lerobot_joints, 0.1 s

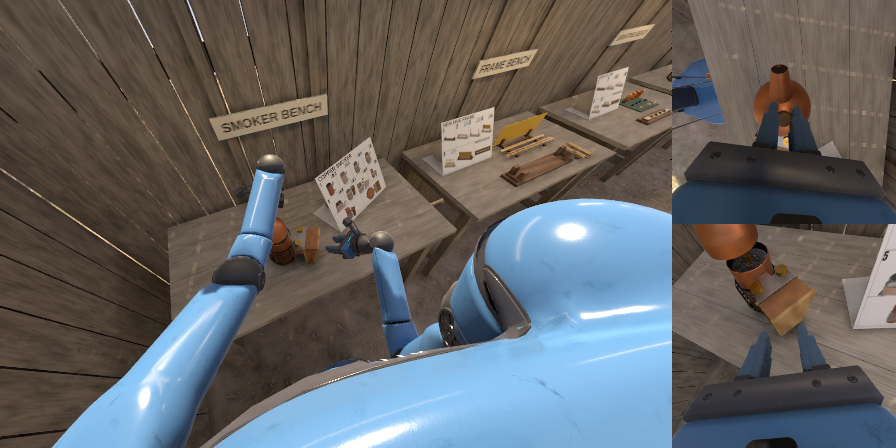R joints 18 -7 114 39 -74 129, 513 -214 196, 64 43 -64, 56 -83 0, 39. L joints -28 54 49 -16 -106 -83, 655 -26 286, 7 25 -96, 95 -30 -1, 19. Torso joints 835. Base. Head -25 52. Camera 98 -32 904, 56 -26 -79, -42 -91 0
{"right_j1.pos": 17.8, "right_j2.pos": -7.4, "right_j3.pos": 113.9, "right_j4.pos": 38.8, "right_j5.pos": -74.0, "right_j6.pos": 128.7, "right_grip.pos": 41, "left_j1.pos": -28.1, "left_j2.pos": 54.1, "left_j3.pos": 48.9, "left_j4.pos": -15.6, "left_j5.pos": -105.7, "left_j6.pos": -83.1, "left_grip.pos": 20, "t1.pos": 834.8, "forward.pos": 0.0, "left.pos": 0.0, "turn_left.pos": 0.0, "pan.pos": -25.1, "tilt.pos": 52.2}

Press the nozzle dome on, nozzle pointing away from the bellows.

{"right_j1.pos": 17.7, "right_j2.pos": -7.4, "right_j3.pos": 113.9, "right_j4.pos": 38.7, "right_j5.pos": -74.0, "right_j6.pos": 128.7, "right_grip.pos": 41, "left_j1.pos": -29.9, "left_j2.pos": 51.5, "left_j3.pos": 52.6, "left_j4.pos": -15.2, "left_j5.pos": -103.1, "left_j6.pos": -97.0, "left_grip.pos": 0, "t1.pos": 834.9, "forward.pos": 0.2, "left.pos": 0.0, "turn_left.pos": 0.0, "pan.pos": -25.0, "tilt.pos": 52.2}
